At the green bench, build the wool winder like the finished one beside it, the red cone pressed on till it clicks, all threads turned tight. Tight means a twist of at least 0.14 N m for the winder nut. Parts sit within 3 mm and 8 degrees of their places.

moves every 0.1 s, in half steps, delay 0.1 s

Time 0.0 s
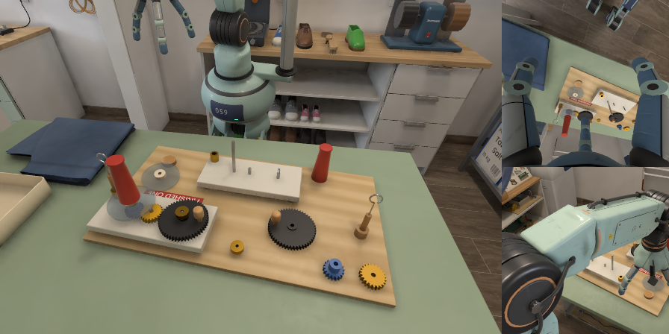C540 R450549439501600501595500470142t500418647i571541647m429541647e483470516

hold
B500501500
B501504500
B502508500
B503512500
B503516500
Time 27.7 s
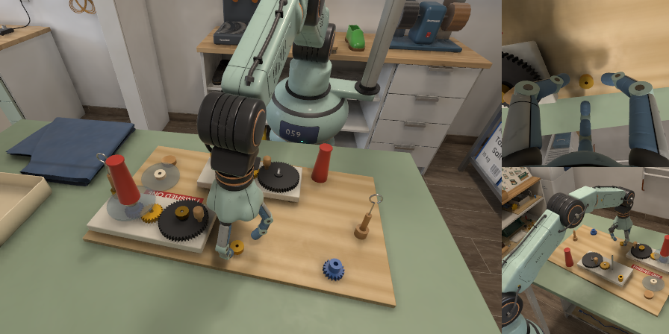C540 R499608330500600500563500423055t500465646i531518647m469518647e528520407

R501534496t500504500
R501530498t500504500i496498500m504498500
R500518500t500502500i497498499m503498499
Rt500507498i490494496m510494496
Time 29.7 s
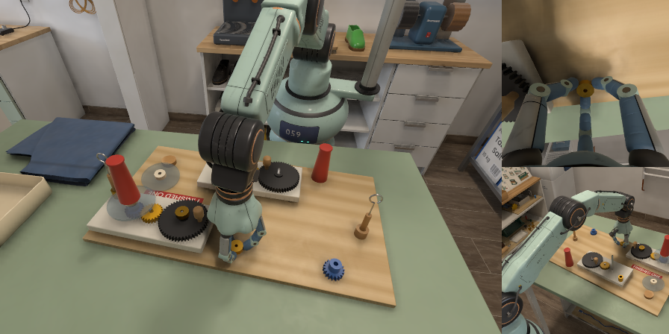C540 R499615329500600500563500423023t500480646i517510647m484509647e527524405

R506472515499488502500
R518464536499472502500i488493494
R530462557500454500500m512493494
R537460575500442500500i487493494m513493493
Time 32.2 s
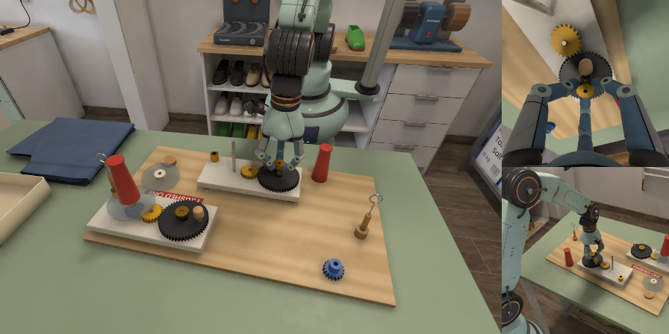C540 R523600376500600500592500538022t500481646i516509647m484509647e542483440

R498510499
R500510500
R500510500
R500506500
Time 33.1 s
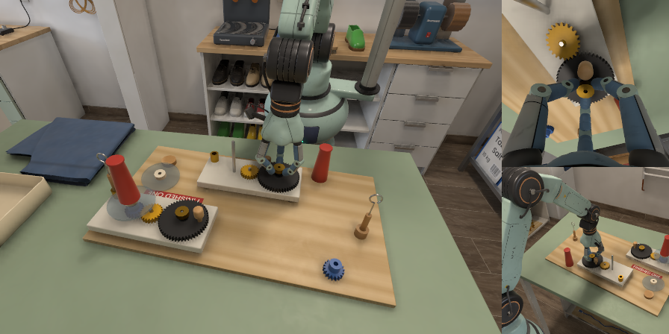C540 R523603376500600500593500538021t500481646i516509646m484509646e541484438

R500502500500582500500
R500502500500604500500i483492491
R500502500500608500500i482493491m516489491
R500502500498608499500
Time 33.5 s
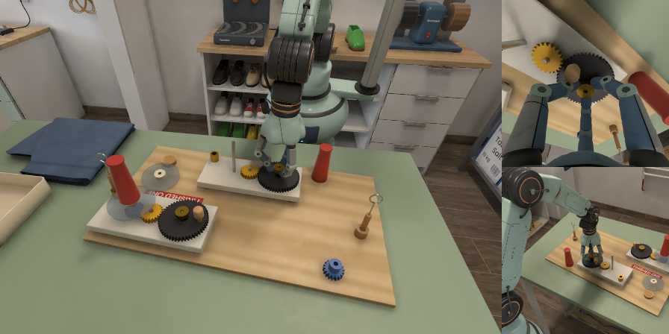C540 R523603376500600500598500479021t500482646i517508646m485510646e542484438

R500502500498606499500
R500502500500606500500
R500502500500606500500
R500500500498608499500
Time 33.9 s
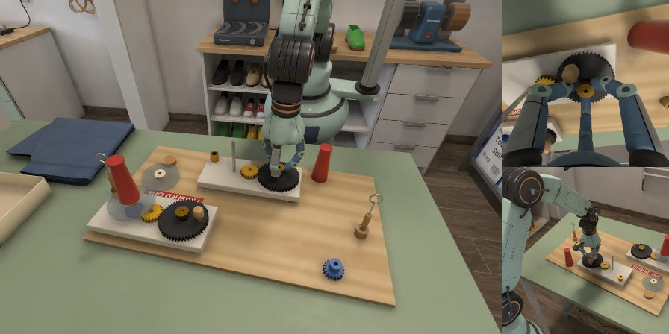C540 R523603376500600500554500416021t500481646i517508646m485510646e542484438

R500502500498608499500
R500502500498606499500
R498500499498606499500i481494491m515488491
R498502499498606499500
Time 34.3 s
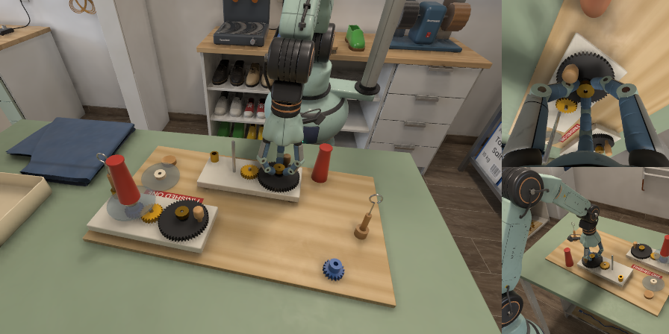C540 R523603376500600500477500403021t500482646i517508646m485510646e542484438

R500502500500606500500
R500502500500606500500
R498502499498604499500
R498500499498606499500
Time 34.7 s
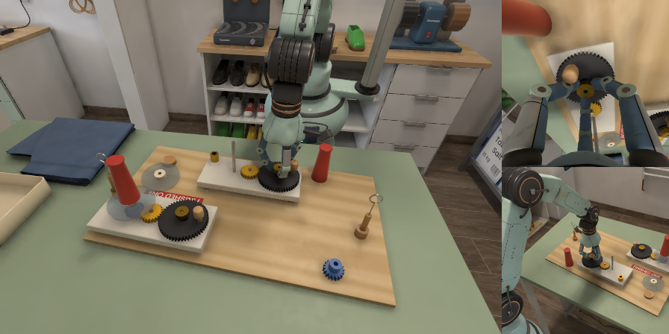C540 R523603376500600500415500447021t500481646i516509646m484509646e542484438

R497500500500606500500
R499502502500606500500
R500502500498606499500
R499502502498606499500
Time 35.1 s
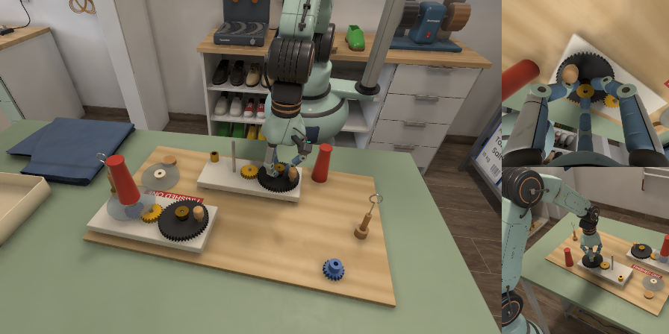C540 R523603376500600500401500514021t500481646i516509646m484509646e542484438

R499502502500606500500
R500502500500604500500
R500502500500606500500
R499502502500606500500
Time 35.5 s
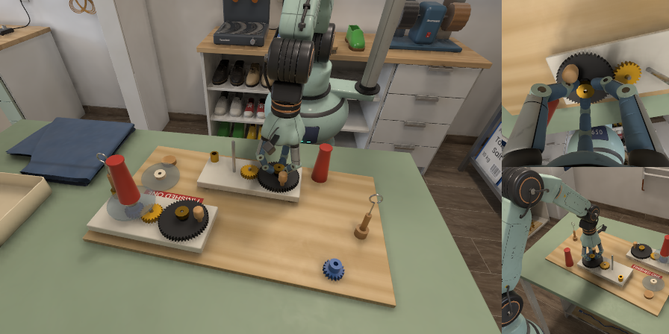C540 R523603376500600500449500586021t500481646i516509646m484509646e542484438

R499502502500598500500
R500502500500562500500
R500502500500522500500
hold
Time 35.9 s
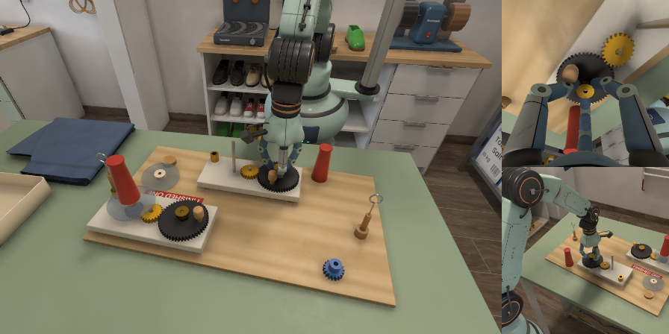C540 R523603376500600500502500600021t500481646i516509646m484509646e542484438

hold
Rt500507497i490497496m509494496
Rt500501500i499500500m501499500
R500500500500496500500t500498500i502501500m498501500
R500500500500486500500t500496500i503502500m497502500
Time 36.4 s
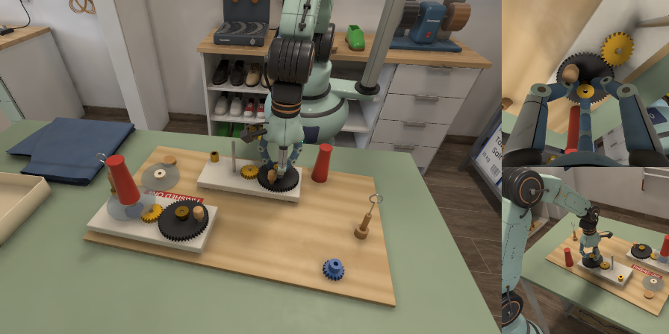C540 R523603376500600500504500600023t500480646i517509647m483510647e542484438

R500500500500448500500t500496500i503502500m497502500
R500500500500406500500t500497500
R500498500500386500500i503502500m498501500
R500498500500382500500m498501500
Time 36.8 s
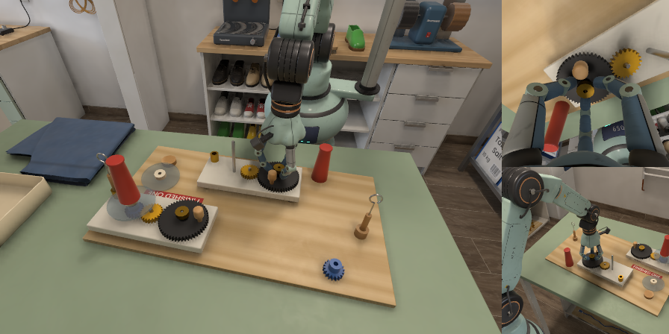C540 R523603376500600500456500590031t500476646i520511647m480512647e542484438

R500498500500382500500t500499500
R500500500500382503500
R500500500500382503500
R500500500500380500500
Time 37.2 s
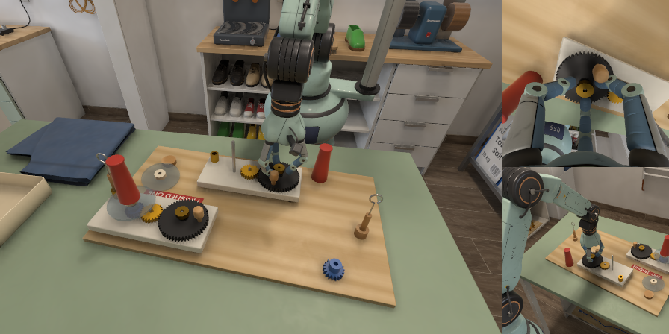C540 R523603376500600500403500523034t500475646i521513647m478512647e542484438

R500500500500382500500
R500500500500382500500
R500500500502384501500
R500500500502384501500
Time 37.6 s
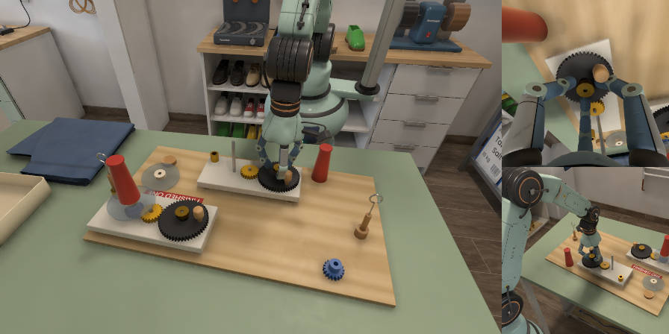C540 R523603376500600499420500439034t500475646i521513647m478512647e541483438

R501500498500380500500i500499500
R500500500500382500500
R500500500500382503500
R500500500500382503500i501498499
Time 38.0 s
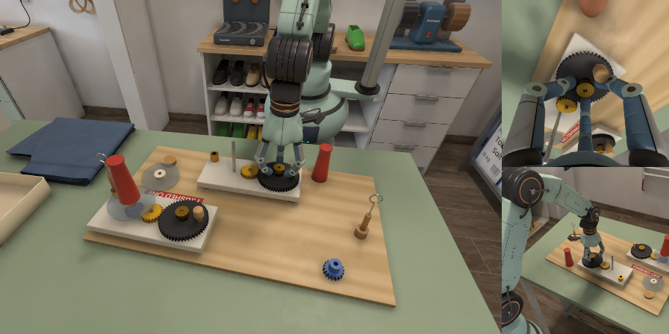C540 R523603376501600500496500400034t500475646i521513647m478512647e541484438

R500500500500380500500
R500500500500384500500
R500500500502382501500i501499500
R502500501502382501500
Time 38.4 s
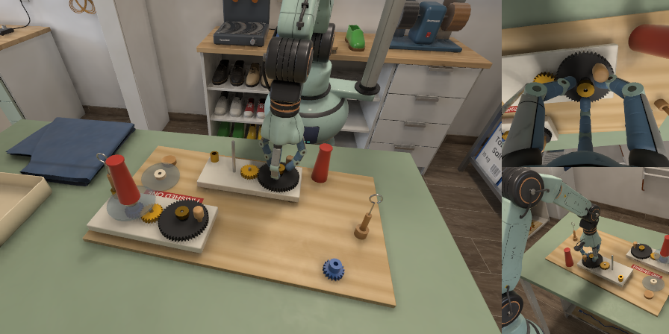C540 R523603376501600500567499426034t500475646i522512646m478512647e541484438

R500500500500380500500
R499500502499380502500
R499500502499382502500i500500501
R500500500502382501500
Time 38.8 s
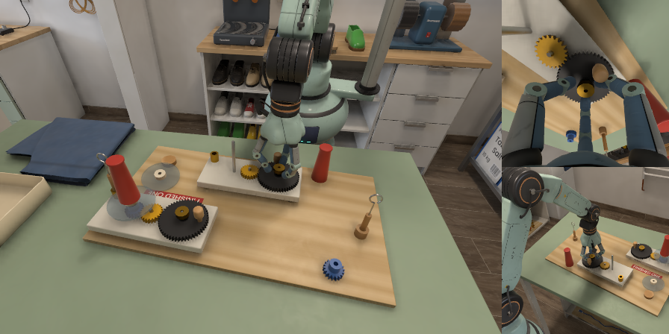C540 R523603376500600500600500505034t500475646i522512646m478512647e541484438

R500500500502382501500
R500500500500390500500
R500500500500432500500
R500500500499474502500i501499500
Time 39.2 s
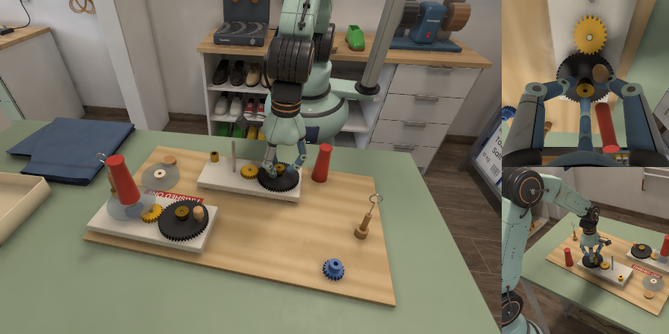C540 R523603376500600500556499583034t500475646i521513647m478512647e542484438

hold
hold
Rt500505500i495497500m505497500
hold
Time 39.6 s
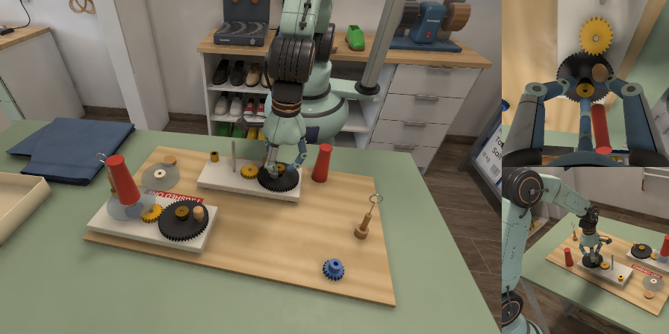C540 R523603376500600500551500586034t500475646i522512647m478512647e542484438

R498500499500502500500t500505500i495497500m505497500
Rt500505500i495497499m505497499
R500500500500504500500t500501500i494497499m501500499
R500500500500514500500t500502499i495497498m505497498
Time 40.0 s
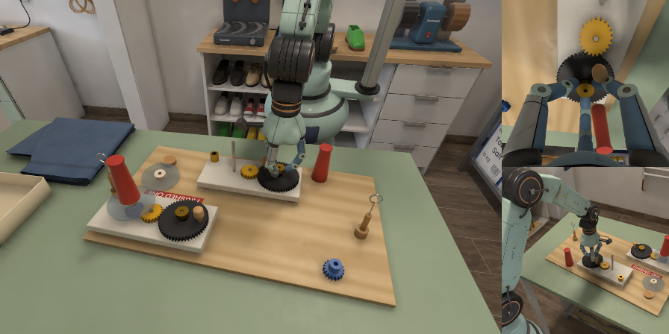C540 R523603376500600500552500585024t500480647i517510647m482510647e542484438

R500502500501552498500t500506497i491495495m510494495
R500502500500594497500t500508496i490495494m511493494
R500500500500614500500t500508496i489495494m511493494
R500500500500616500500t500509496i487494494m512492494
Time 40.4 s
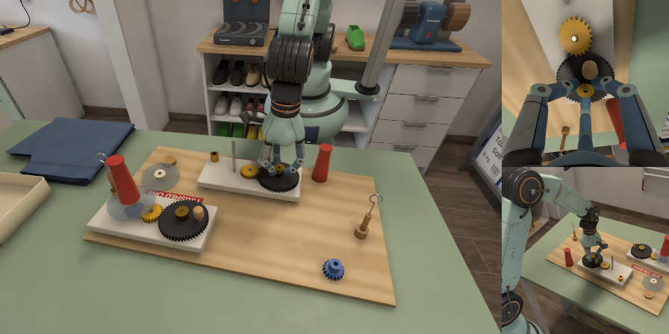C540 R523603376500600500586500550022t500481646i517509646m483510646e541484438

R500500500500616500500t500510496m513492494
R500498500500618500500i485493493m513492493
R500500500500618497500
R500500500500620497500t500508497i487494494m511493495
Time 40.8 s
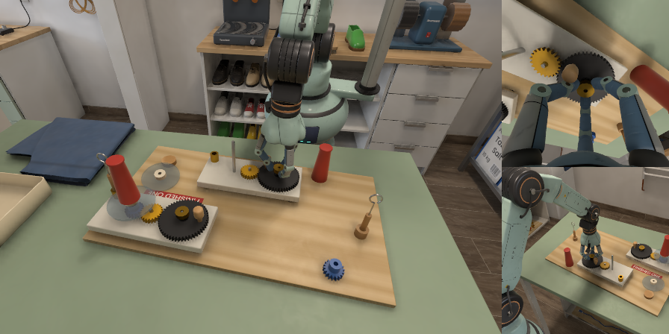C540 R523603376500600501594500466022t500481646i517509647m484509646e542484438

R500500500500618500500t500507497i489495495m509494496
R500500500500618500500
R500500500500618500500i489496495
R500500500498618499500
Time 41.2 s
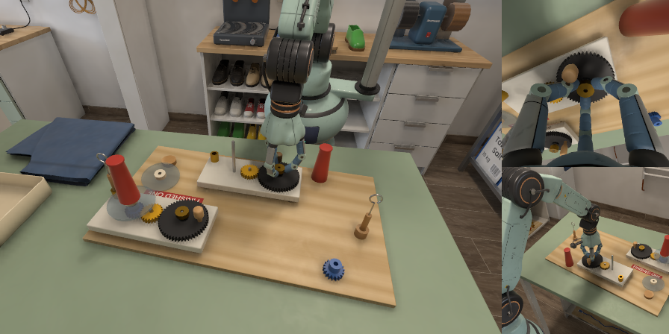C540 R523603376500600500544500410022t500481646i517509647m484510647e541484438

R500500500498616499500
R500500500500620497500
R500500500501618498500
R500500500500618500500
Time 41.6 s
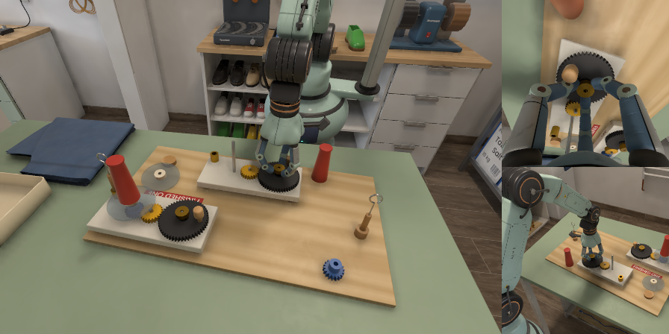C540 R523603376501600500448501415022t500481646i517509647m484509647e541484438

R500500500500618500500
R500500500500618500500
R500500500500618500500t500508497i488495495m510493495
R500500500500618500500
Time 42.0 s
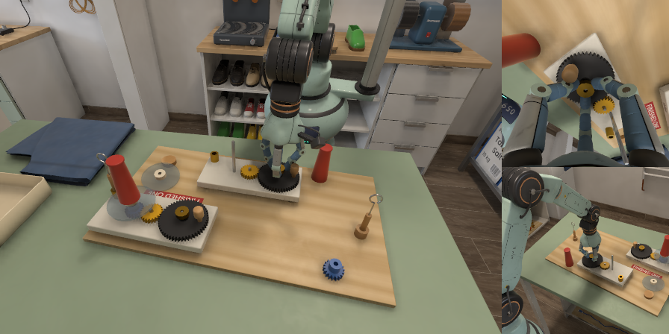C540 R523603376501600500401501486022t500481646i517509647m484509647e541484438

R498500499498618499500t500507497i489496495m509494496
R498500499498618499500t500508496i488495494m510493495
R500500500500618500500t500507497i489496495m509494496
R500500500500618500500t500509496i488495494m511493494
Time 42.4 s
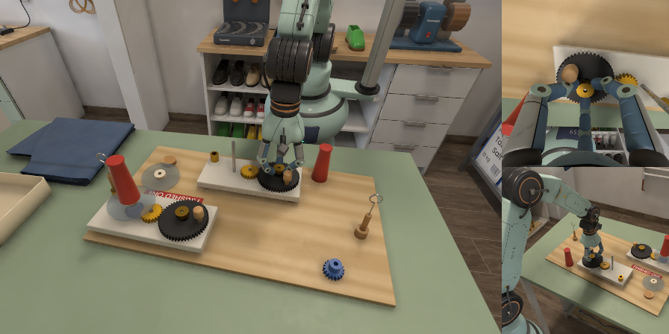C540 R523603376501600499419501559022t500481646i516509647m483509647e541484438

R500500500500616500500t500510496i487494494m512493494
R500500500501610498500t500508497i488495495m511494495
R498500499501570498500t500507497i490496496m509495496
R498500499500526500500i490496495
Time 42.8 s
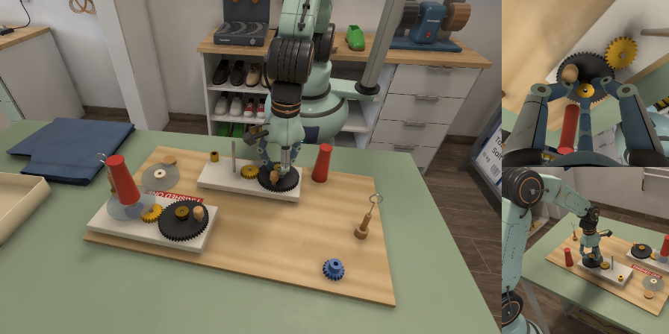C540 R523603376500600500492500600022t500481646i516509647m483509647e541484438

Rt500508497i489495495m510494495
Rt500509496i488494494m511493494
Rt500505498i492496497m507495497
Rt500502499i497499499m502498499
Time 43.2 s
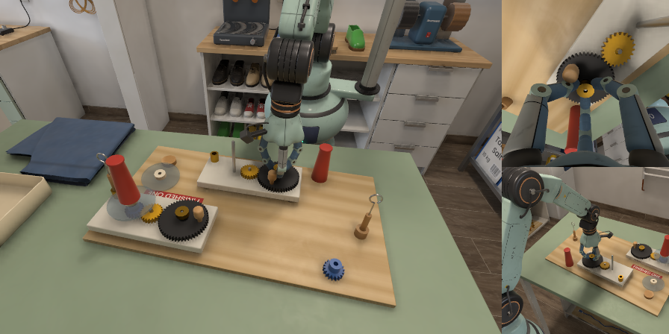C540 R523603376500600500503500600022t500481646i516509647m483509647e541484438

R500500500500498500500t500499500i501501500m499501500
Rt500497500i503502500m497502500
R500500500500488500500t500495500i504502500m496502500
R500500500500448500500
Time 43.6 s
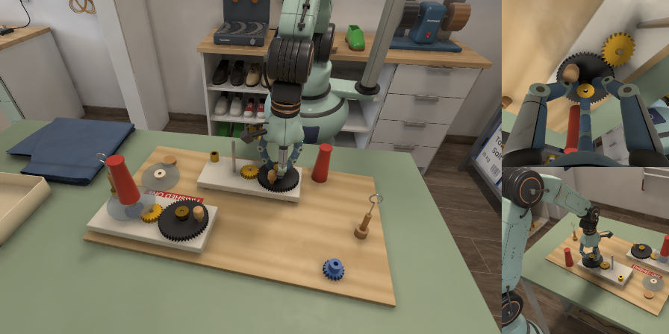C540 R523603376500600500502500600026t500479646i518510647m481510647e541484438

R500500500500406500500t500498500i503502500m498502500
R498500499499386502500t500499500
R498500499499382502500
R500500500500384500500
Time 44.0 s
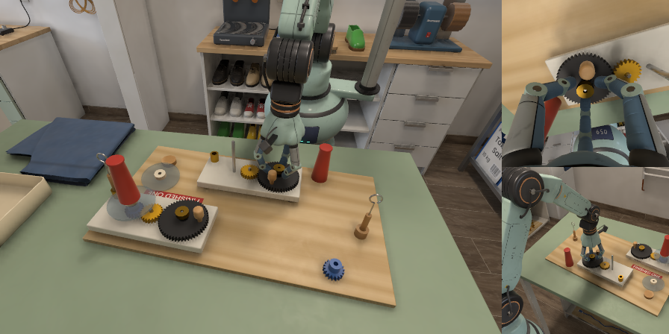C540 R523603376500600499446501584033t500476646i521512647m478512647e541484438

R500500500502382501500
R500500500500380500500
R500500500500382500500
R500500500500384500500i501499500
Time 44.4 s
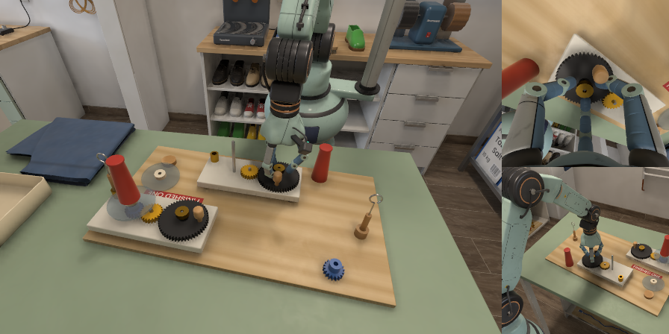C540 R523603376501600500401501512034t500475646i521513647m478513647e541484438

R500500500500382500500
R500500500499382502500
R500500500499382502500i501498499
R502500501502382501500
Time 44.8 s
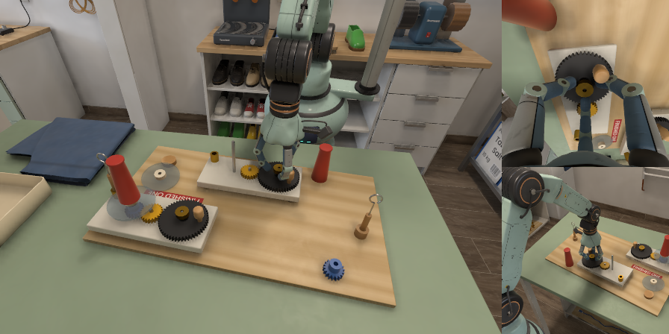C540 R522603376501600499435500424034t500475646i522513647m478513647e541484438

R500500500502382501500
R501500498500382500500i500499500
R500500500500382500500
R500500500500382500500
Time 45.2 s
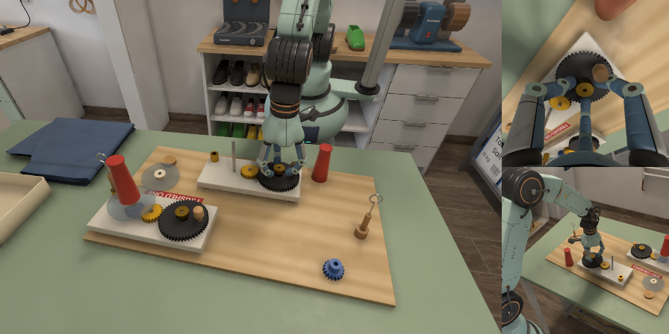C540 R523603376501600500518500402034t500475646i522512646m478513647e541484438

R500500500500382500500
R500500500499382502500
R500500503499382502500
R500500503500382503500
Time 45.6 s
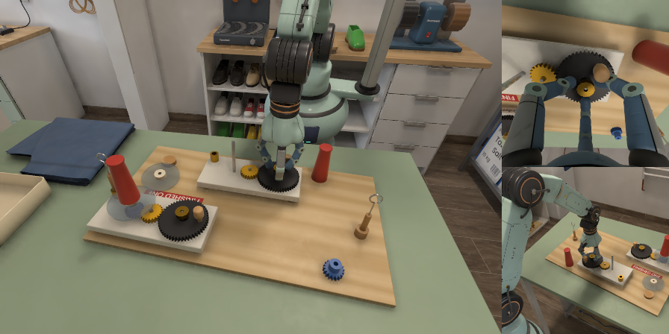C540 R523603376501600500588499452034t500475646i522512646m478513647e541484438

R500500500502384501500
R500500500500382500500
R498500499500382500500i500500501
R500498500499382502500
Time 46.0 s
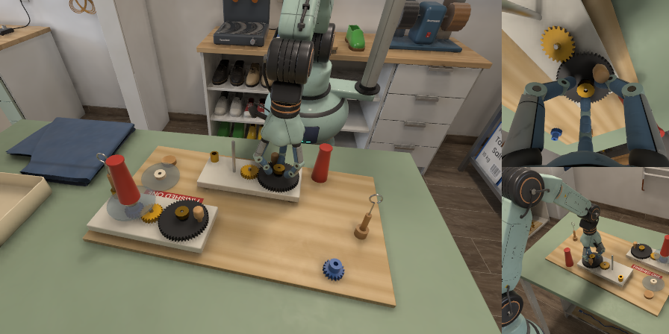C540 R523603376500600500593499537034t500475646i522512646m478513647e541484438

R500500500499390502500
R500500500500430500500
R498500499500476500500
R498500499500496500500
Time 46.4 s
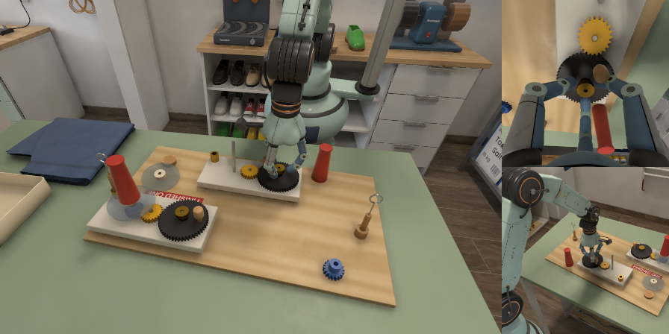C540 R523603376500600500554500584034t500475646i521513647m478513647e541484438

hold
Rt500503500i496496499m504497499
Rt500504500i495496499m505497499
Rm505497500
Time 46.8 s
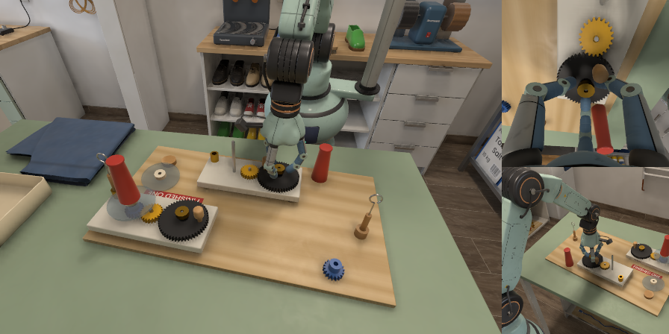C540 R523603376500600500552500585031t500477646i520512647m480512647e541484438

Rt500504500i495497500m504498500
R500500500t500504500i500500499m499500500
R500500500500504500500t500504500i500500499
R500500500500508500500t500501500i497498499m503498499
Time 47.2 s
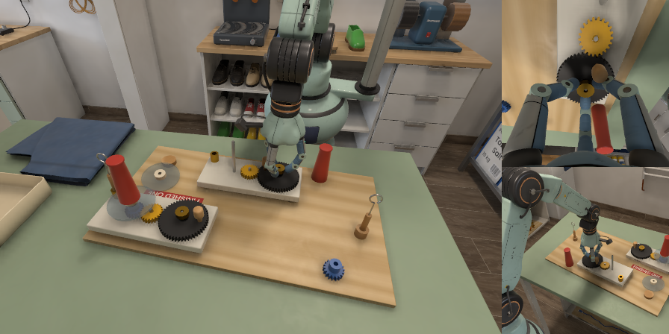C540 R523603376500600500553500585025t500481647i518510647m481511647e541484438

R500500500500544500500t500503498i491495497m509495497
R500500500500588500500t500507496i486492494m514492494
R500500500500612500500t500510495i484492492m515490492
R500500500500616500500i485493493
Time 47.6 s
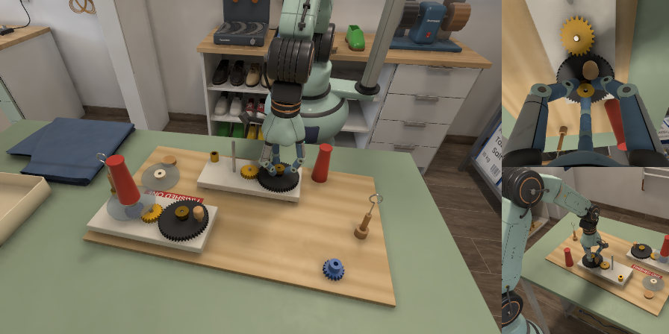C540 R523603376500600500578500562023t500481646i517509647m483511647e541484438

R498500499498616499500
R498500499498618499500
R500500500500618500500m513491493
R500500500501618498500i484494493
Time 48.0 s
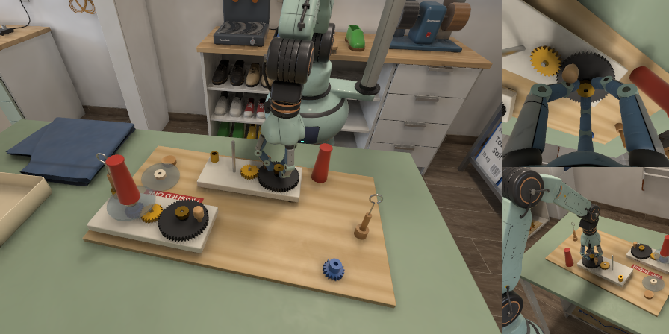C540 R523603376500600500595500469022t500482646i517509647m484510646e541484438

R500500500500618497500t500507497i488496495m509493495
R500500500498618499500
R500500500500618500500
R500500497500618500500
